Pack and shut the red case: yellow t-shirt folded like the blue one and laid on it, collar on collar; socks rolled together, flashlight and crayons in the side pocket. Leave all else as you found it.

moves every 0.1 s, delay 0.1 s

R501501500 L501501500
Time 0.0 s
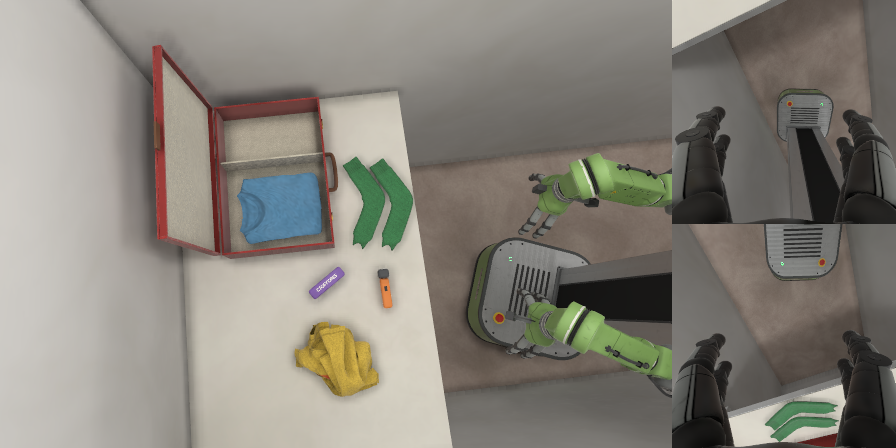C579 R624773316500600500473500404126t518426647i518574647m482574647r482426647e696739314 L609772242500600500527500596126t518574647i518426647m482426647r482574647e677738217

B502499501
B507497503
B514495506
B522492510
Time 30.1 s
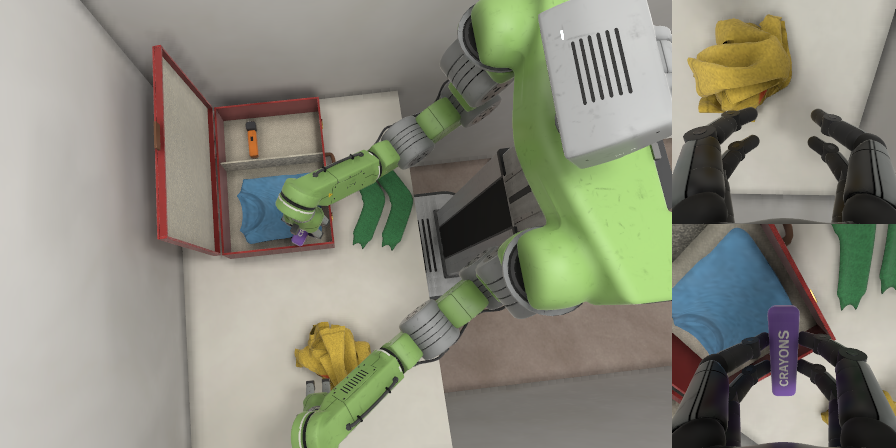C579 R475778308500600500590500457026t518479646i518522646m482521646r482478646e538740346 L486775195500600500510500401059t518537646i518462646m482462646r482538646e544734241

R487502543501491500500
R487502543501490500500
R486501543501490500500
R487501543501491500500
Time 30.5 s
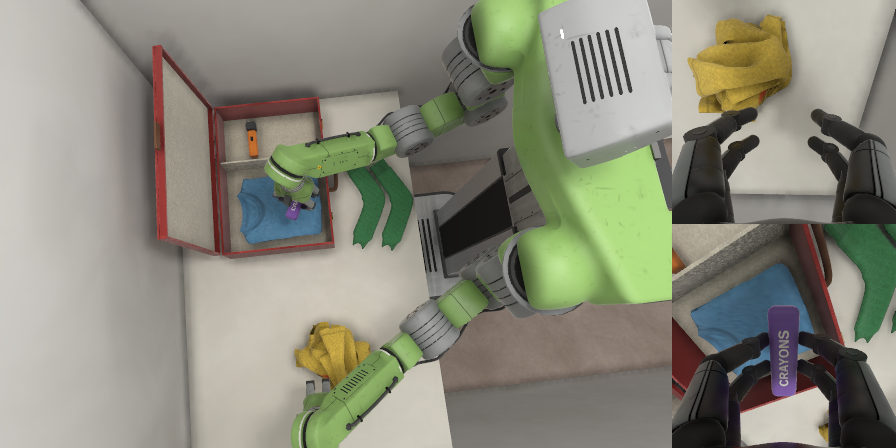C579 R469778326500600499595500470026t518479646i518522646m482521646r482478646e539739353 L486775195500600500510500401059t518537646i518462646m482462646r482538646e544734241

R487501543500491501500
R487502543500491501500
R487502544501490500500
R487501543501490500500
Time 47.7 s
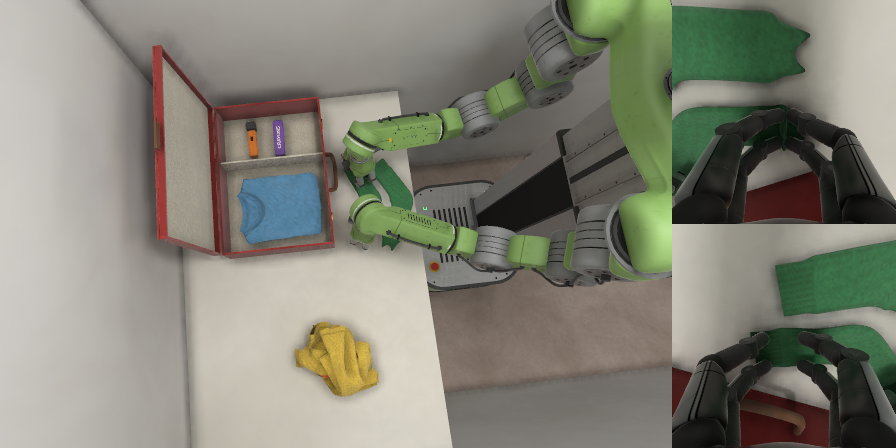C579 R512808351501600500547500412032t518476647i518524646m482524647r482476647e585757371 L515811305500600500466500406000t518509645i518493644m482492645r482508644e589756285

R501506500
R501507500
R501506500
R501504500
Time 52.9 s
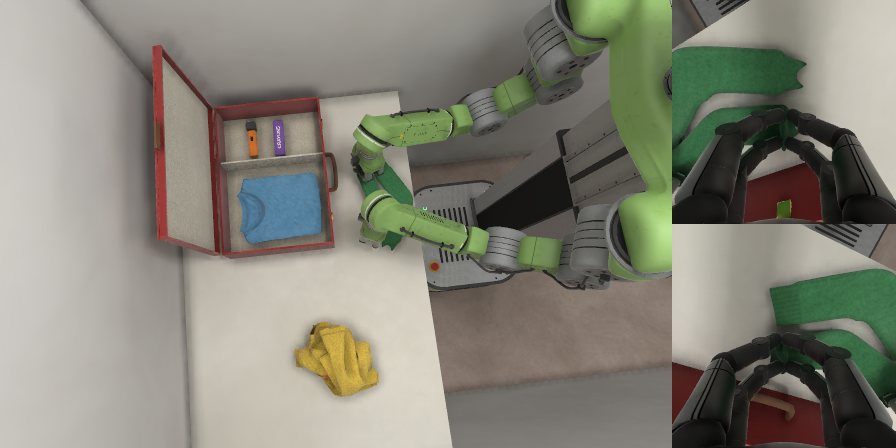C579 R518800351500600500547500412000t518491645i518505644m482507644r482492645e590756372 L522800305500600500466500406000t518509645i518493644m482492645r482508645e594754284

R521500499 L521500498
R520500499 L521500499
R520500499 L521500500
R521500499 L521500499
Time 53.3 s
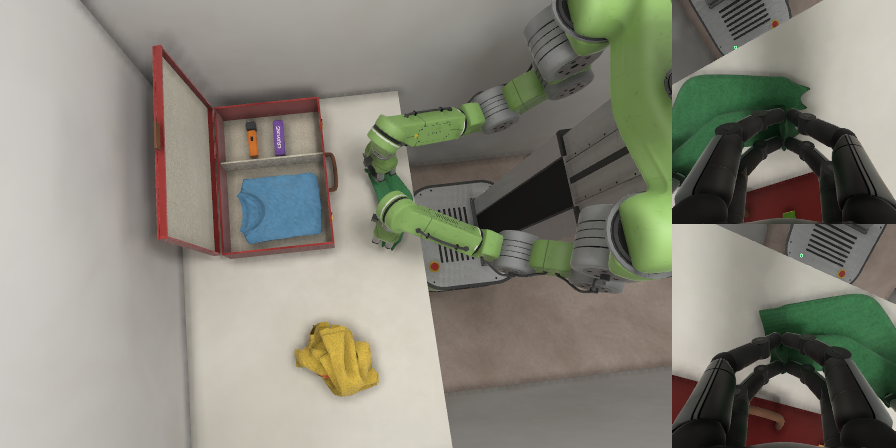C579 R527799351500600500547500412000t518491645i518505644m482507644r482492645e597756374 L531800304500600500466500406000t518509645i518493644m482492645r482508645e602755282

R520500499 L520500499
R513501499 L513501499
hold
L501501500
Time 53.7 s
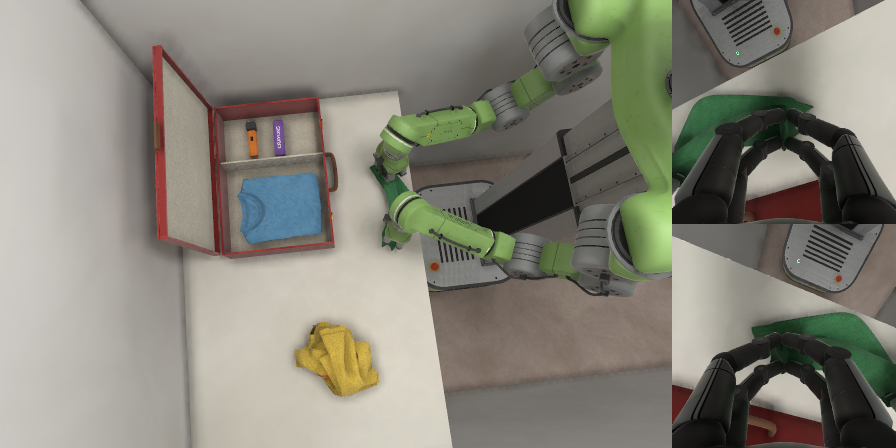C579 R533799350500600500547500412000t518491645i518505644m482507644r482492645e603756376 L537799304500600500466500406000t518509645i518493644m482492645r482508645e608755280

hold
hold
hold
hold
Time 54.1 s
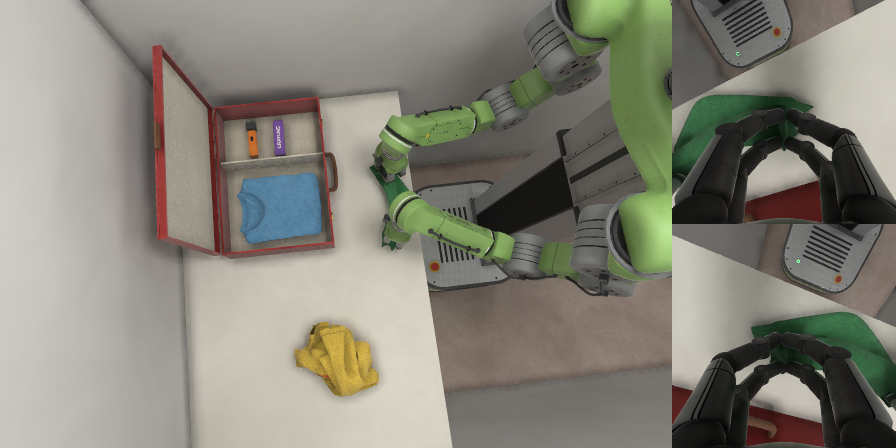C579 R533799350501600500547500412000t518491645i518505644m482507644r482492645e603756375 L537799304500600500466500406000t518509645i518493644m482492645r482508645e608755280

L501501500
hold
hold
hold
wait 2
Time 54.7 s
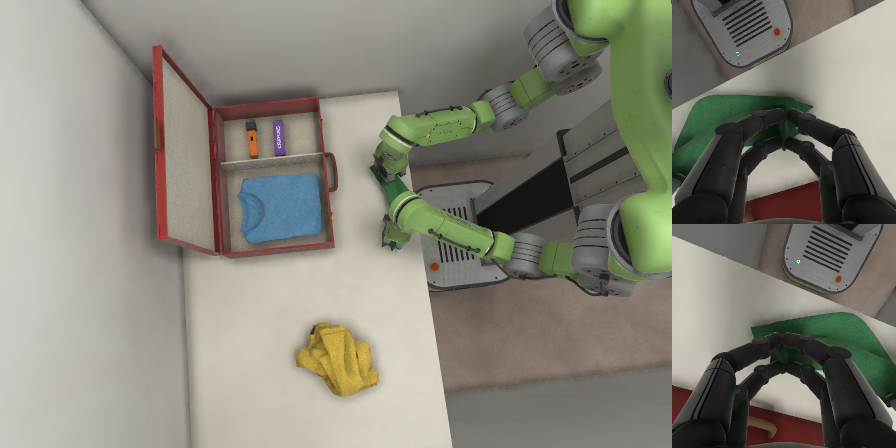C579 R533799350500600500547500412000t518491645i518505644m482507644r482492645e603756375 L537799304500600500466500406000t518509645i518493644m482492645r482508645e608755280

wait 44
R506503501 L505503501
R511505501 L510505502
R513506501 L513507503
R513506501 L513507503
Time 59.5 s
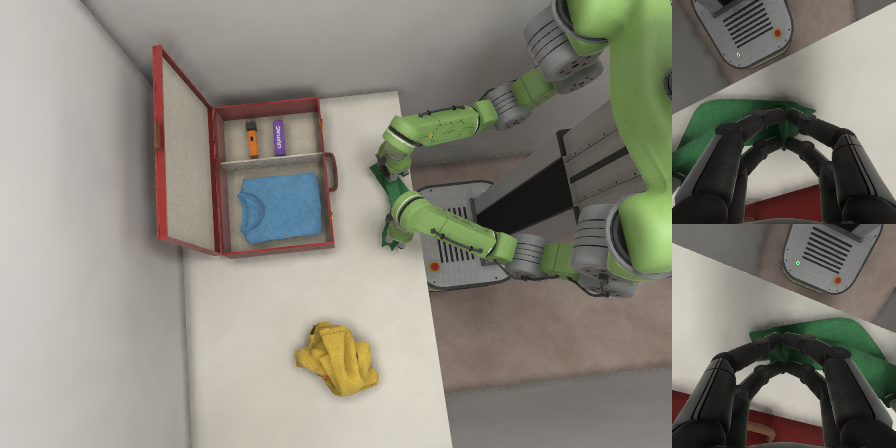C579 R536800351500600500547500412000t518491645i518505644m482507644r482492645e605757376 L539800304500600500466500406000t518509645i518493644m482492645r482508645e610755280

R513507502 L512507503
R511507502 L511507503
R507509500 L507508502
R502510499 L501509502
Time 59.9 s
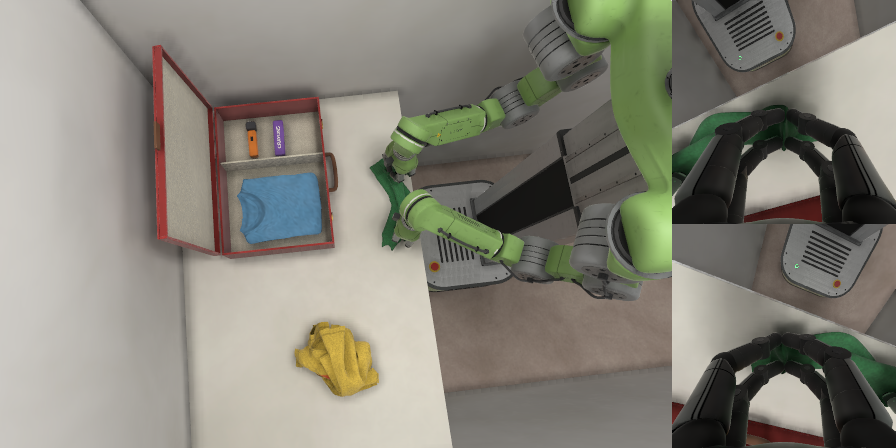C579 R540803351500600500547500412000t518491645i518505644m482507644r482492645e610758378 L544803306500600500466500406000t518509645i518493644m482492645r482508645e614757279

R499511499 L498511502
R498510499 L498510501
R495507500 L495508500
R492505500e494497498 L492505499
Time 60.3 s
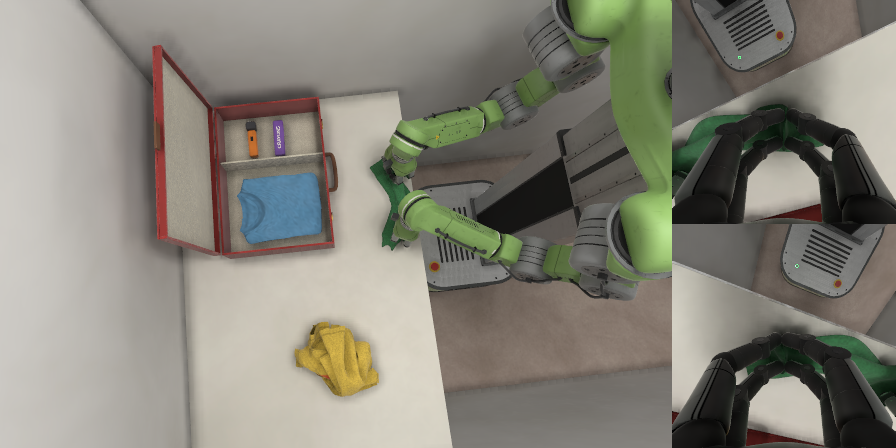C579 R539807351501600500547500412000t518491645i518505644m482507644r482492645e610759378 L543807306500600500466500406000t518509645i518493644m482492645r482508645e614758279

R491504499 L491504498
R491503499 L490503498
R491504499 L490504499
R491503499 L491503499
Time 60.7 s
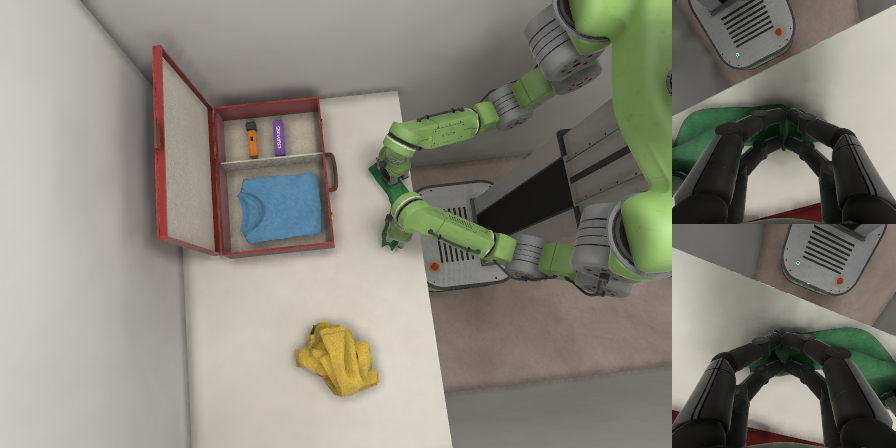C579 R536808351501600500547500412000t518491645i518505644m482507644r482492645e607759377 L539808306500600500466500406000t518509645i518493644m482492645r482508645e611758280

R494502500 L495502499
hold
hold
L501501500
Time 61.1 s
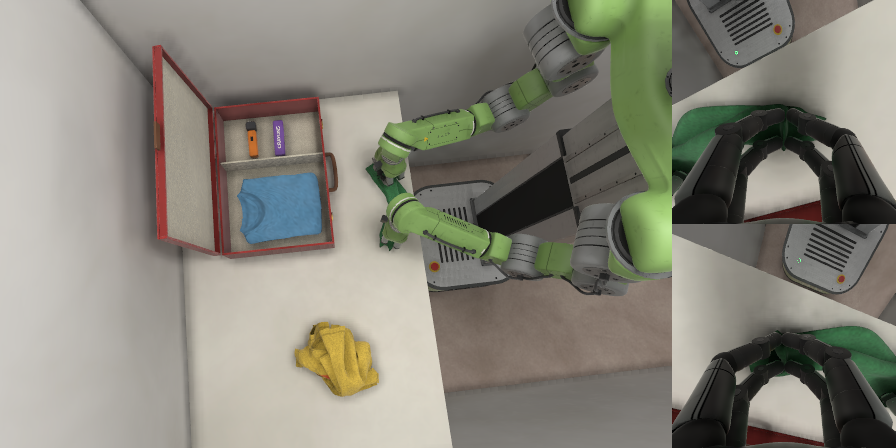C579 R533809351501600500547500412000t518491645i518505644m482507644r482492645e605759376 L537809305500600500466500406000t518509645i518493644m482492645r482508645e609758280

hold
hold
hold
hold
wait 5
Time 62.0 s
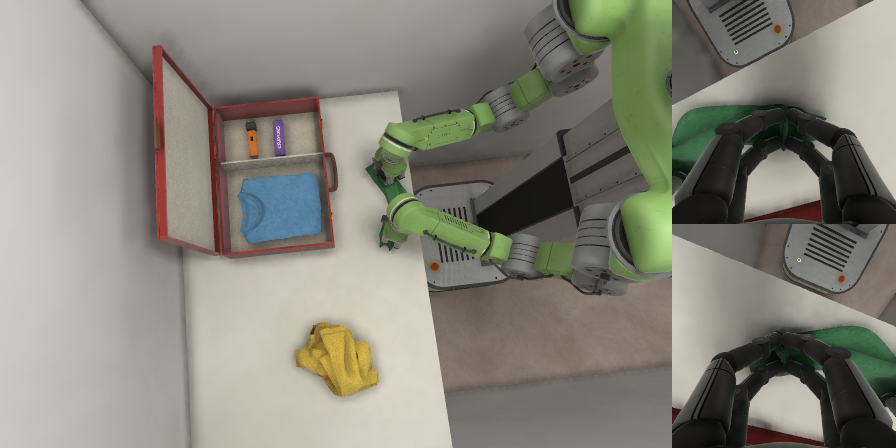C579 R533808351500600500547500412000t518491645i518505644m482507644r482492645e605759376 L537809305500600500466500406000t518509645i518493644m482492645r482508645e609758280

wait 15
Ri500483491m500481490r500519490 Lm500519490r500481490
Rt500507497i500491496m500489495r500511495 Lt500493497i500510496m500511495r500489495
Rt500497501i500505501m500502500r500498500 Lt500503500i500497500m500498500r500502500
Rt500493502i500511502m500509502r500492502 Lt500507502i500491503m500492502r500508502
Rt500492502i500512502m500510502r500491502 Lt500508502i500489503m500491502r500509502
Ri500509502 Li500491502
Rt500498501i500503501m500503501 Lt500502501i500496501m500497501r500503501
Rr500499500 Lt500499500i500499500
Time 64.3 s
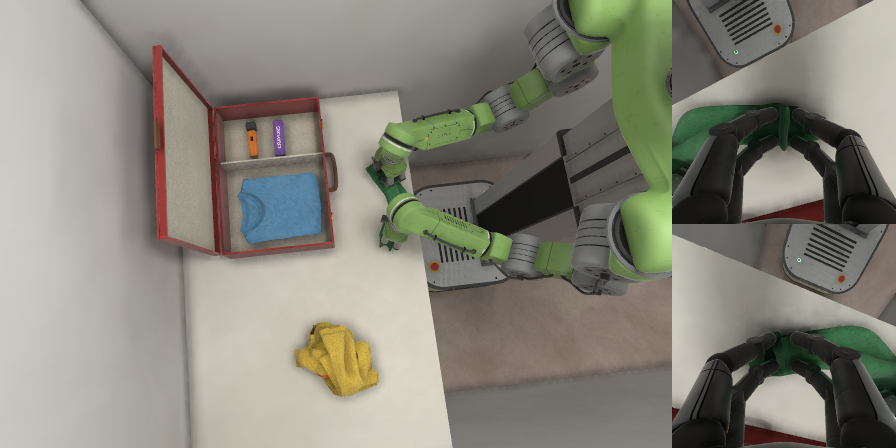C579 R533808351500600500547500412016t518484647i518516646m482516646r482485646e605759376 L537809305500600500466500406017t518517647i518484647m482484646r482516646e609758280

Rt500498500i500502500m500502500r500497500 Lt500502500i500498500m500497500r500503500
hold
Rm500502500
Lm500499500
Rt500497500i500504500m500504500r500497500 Lt500503500i500497500m500497500r500503500
Li500497500
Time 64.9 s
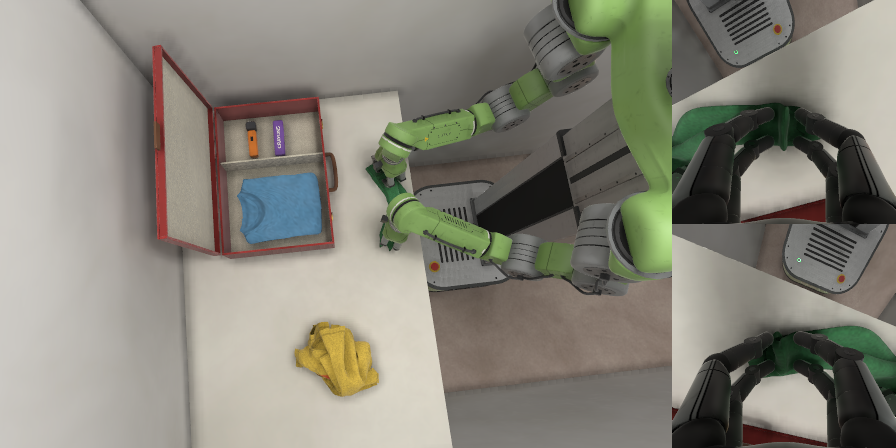C579 R533808351500600500547500412022t518481647i518519647m482519647r482481647e605759376 L537809305500600500466500406022t518519647i518481647m482481647r482519647e609758280

Ri500503500m500503500
hold
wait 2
R500494500t500499500r500499500 L501494499t500501500i500499500m500499500r500501500
R500488501i500501500m500501500 L501488499
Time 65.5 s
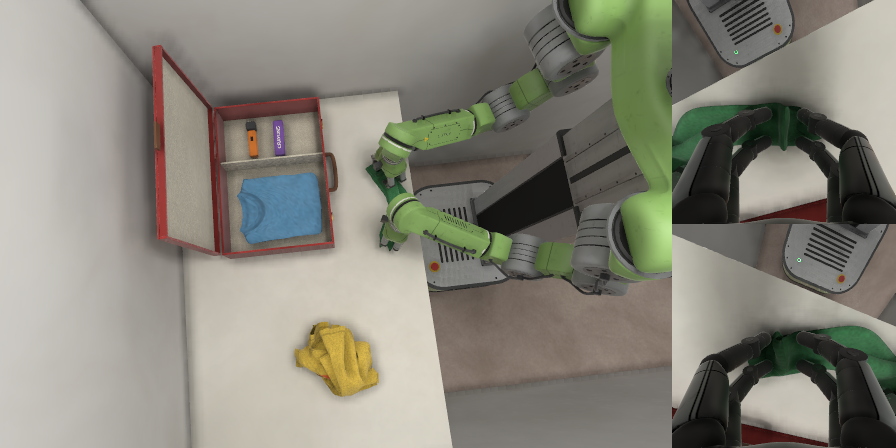C579 R533808351500600500547500412028t518478647i518522647m482522647r482478647e605759376 L537809305500600500466500406028t518522647i518478647m482478647r482522647e609758280

R499484503r500499500 L500484497
R498483507t500499500i500501500m500502500r500499500 L500484495t500501500i500498500m500499500r500501500
R496482513i500501500m500501500r500499500 L499483491
R494480518t500498500i500501500m500501500r500498500 L499483488t500502500m500498500r500502500
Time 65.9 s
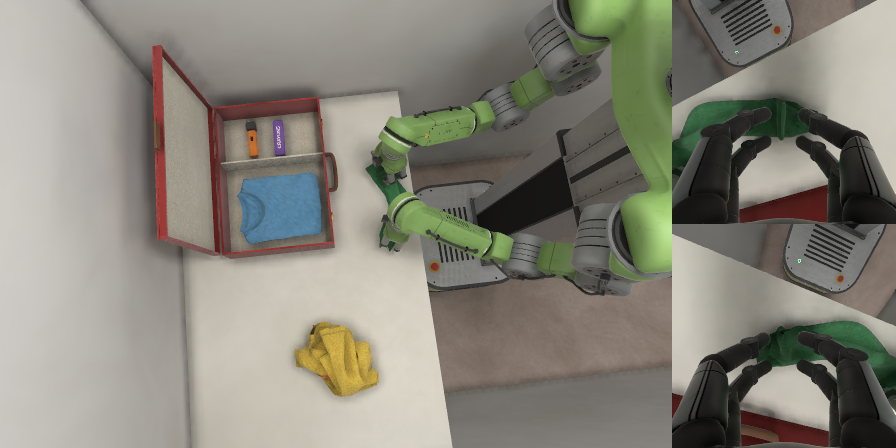C579 R533802352500600500547500412029t518477647i518523647m482523647r482477647e604757376 L536802304500600500466500406030t518523647i518477647m482477647r482523647e608756280

R493479522i500501500m500501500 L498482484
R491478525i500502500 L498481483i500499500
R491478527m500501500r500499500 L498481481r500501500
R491479525i500501500 L499483483
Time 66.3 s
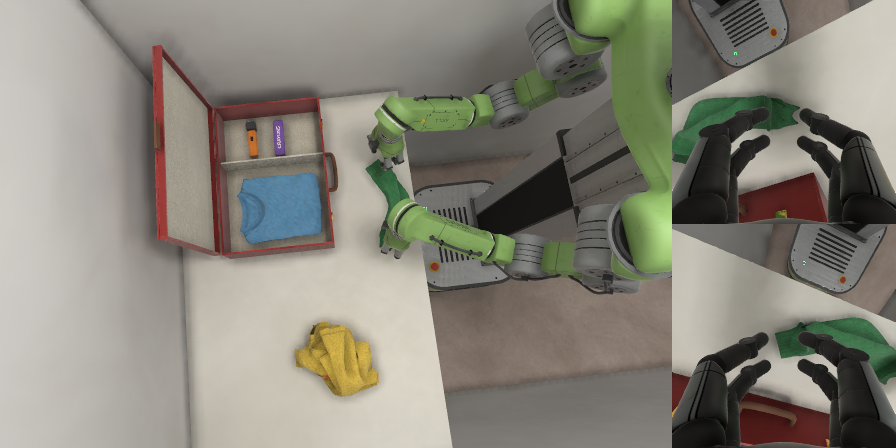C579 R529793361500600500547500412032t518476647i518524647m482524647r482476647e602752376 L535794298500600500466500406033t518525647i518476647m482476647r482524647e608753280

R495487516 L499489489
hold
hold
hold
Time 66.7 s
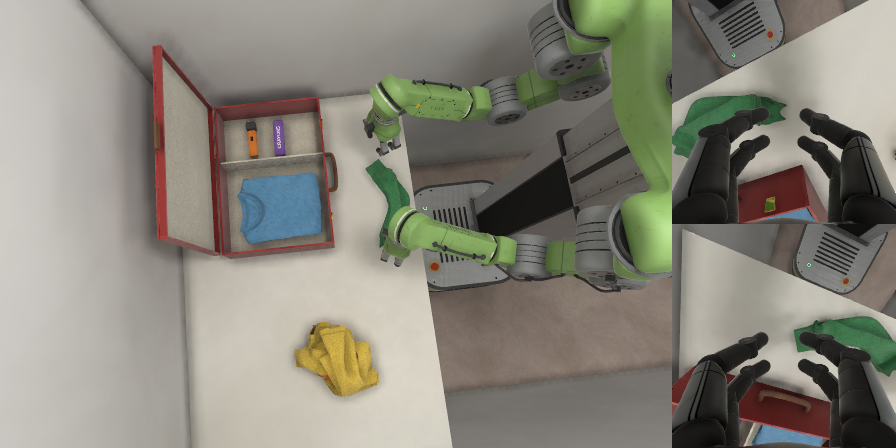C579 R527787368501600500547500412033t518475647i518525647m482525647r482475647e600748376 L535789293500600500466500406034t518525647i518475647m482475647r482525647e607749279

R502502487500503501500t500499500m500501500e502494499 L500500490500505500500e499499500
R504504474500507501500i500501500r500499500e501495498 L499499480500511500500
R505505468500510500500 L499499475500514501500
R504505468500510500500m500501500 L500500475500514500500
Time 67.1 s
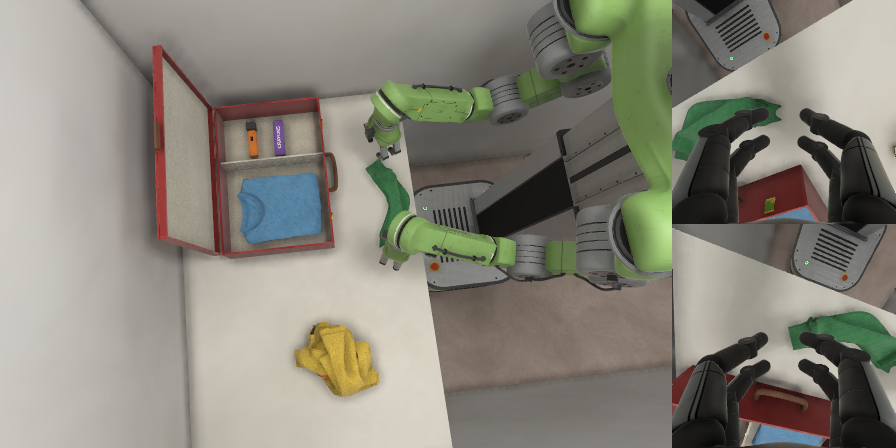C579 R527787363500600500543500410034t518475647i518525647m482525647r482475647e600747375 L534789289500600500459500409034t518525647i518475647m482475647r482525647e607749279

R504505468499510500500 L499499476500514500500
R505505469499509500500 L499499476499514500500
R505505470499510500500 L498498476499514500500
R505506470499511500500t500499500 L498498477499514500500
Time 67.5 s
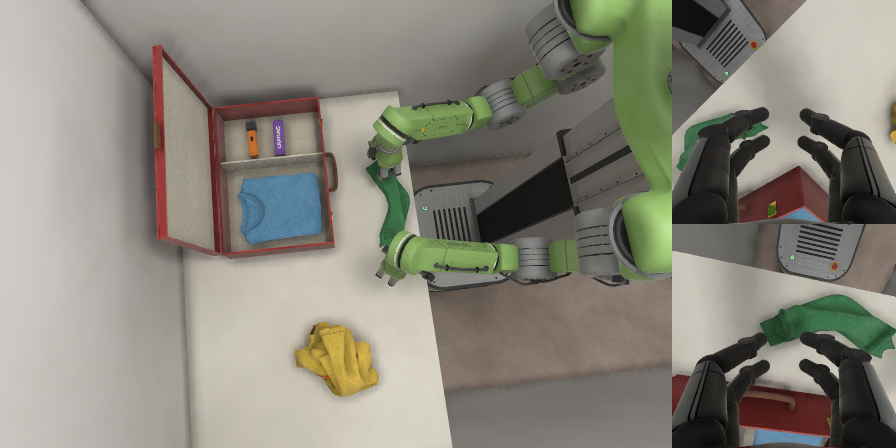C579 R529789349500600500529500404035t518474647i518526647m482526647r482474647e598750374 L534788279500600500441500419034t518525647i518475647m482475647r482525647e608747278

R504507470499511500500 L498498477500514500500
R504507470500511500500 L498499477500514501500
R505506471500511500500 L497500477499514501500
R505506471499511500500 L496500479499514500500
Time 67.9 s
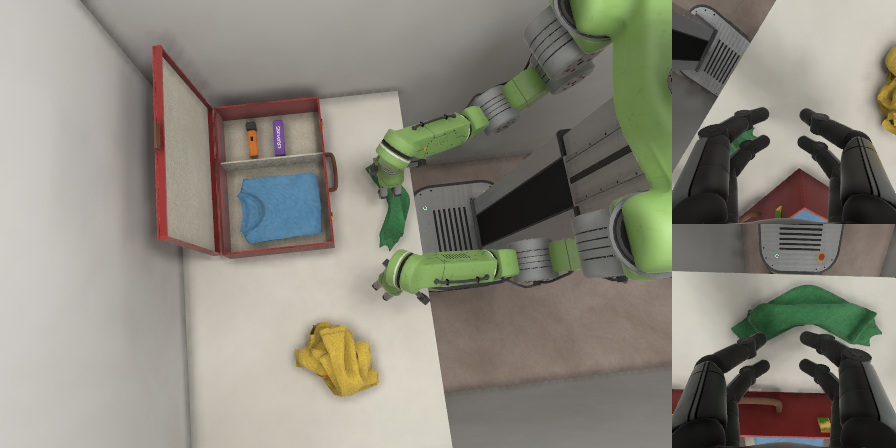C579 R530792337500600501514501401036t518474647i518526647m482526647r482474647e595753371 L532787269500600501426501433034t518525647i518475647m482475647r482525647e606745277

R505507471499511500500 L494500480500514500500
R504507471499511500500i500501500m500501500r500499500 L493500481500514500500
R504507471499511500500 L494501480499514500500
R504507471499511501500 L494501480499514501500
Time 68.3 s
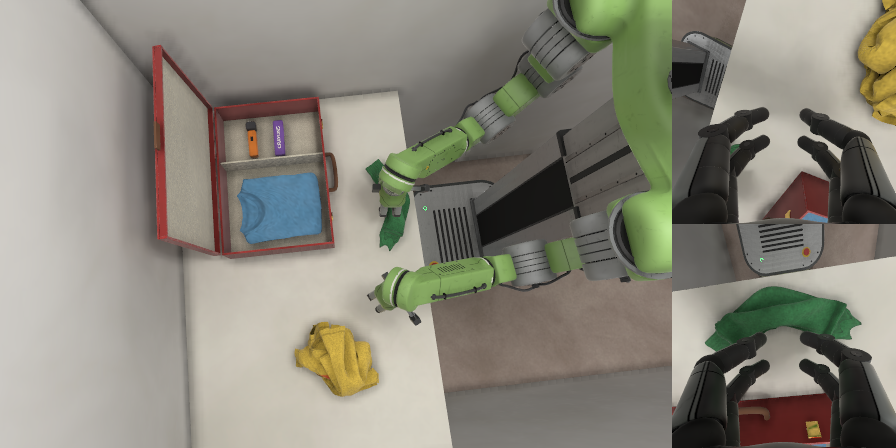C579 R532794324501600501497501400036t518474647i518526647m482526647r482474647e591755367 L530787260500600501414501449034t518525647i518475647m482475647r482525647e603743275

R505507473499511501500 L494501481500514501500
R505508475499510500500 L493500481500514500500
R504510479499508500500 L493500481499514500500e489490494
R502512484500505500500 L494500482499513501500
